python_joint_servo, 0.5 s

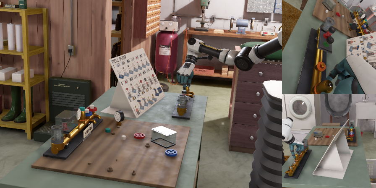R joints 40 40 56 67 -99 -83, 488 -467 971, 0 -1 -100, 37 93 -1, 13, tips 15 27 125, 15 66 126, 6 44 74, -10 41 66, -22 40 59. Torso joints 446. Base. Camera 385 1463 1482, 17 -94 -28, -98 -19 4
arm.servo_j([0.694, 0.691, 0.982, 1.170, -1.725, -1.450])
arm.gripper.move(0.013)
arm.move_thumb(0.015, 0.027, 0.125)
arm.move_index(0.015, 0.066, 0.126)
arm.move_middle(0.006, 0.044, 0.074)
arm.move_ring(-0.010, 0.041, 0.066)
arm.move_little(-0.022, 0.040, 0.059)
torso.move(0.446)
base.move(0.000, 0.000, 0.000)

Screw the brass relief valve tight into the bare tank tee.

arm.servo_j([0.325, 0.818, 1.435, 1.184, -1.291, -0.684])
arm.gripper.move(0.000)
arm.move_thumb(0.019, 0.063, 0.108)
arm.move_index(0.022, 0.030, 0.109)
arm.move_middle(0.006, 0.044, 0.068)
arm.move_ring(-0.010, 0.040, 0.061)
arm.move_little(-0.021, 0.040, 0.055)
